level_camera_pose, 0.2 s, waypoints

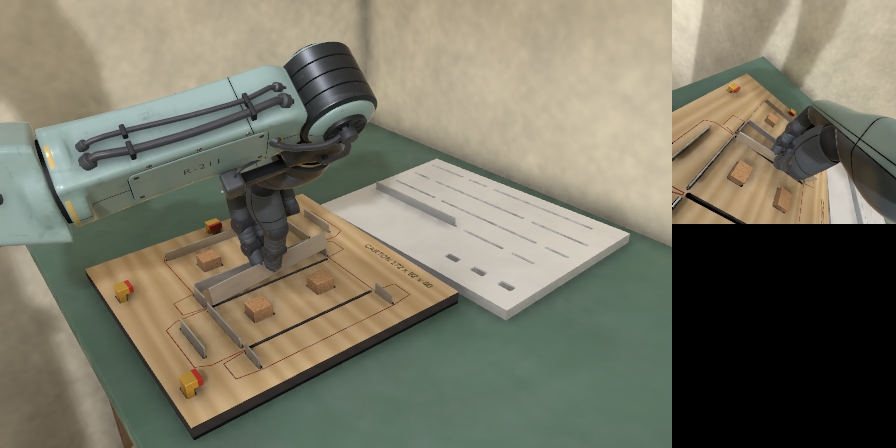R -102 389 636, 1 100 7, -58 -5 81, 0, tips 20 47 148, 31 62 150, 9 63 149, -14 52 68. Base. Camera 447, -3 48 87, 100 5 0
R475597409501600507442495581000t500500500i500500500m500500500r500500500 B500500500

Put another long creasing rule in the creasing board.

R475598409501600507444495583000t501515495i497492497m499493497
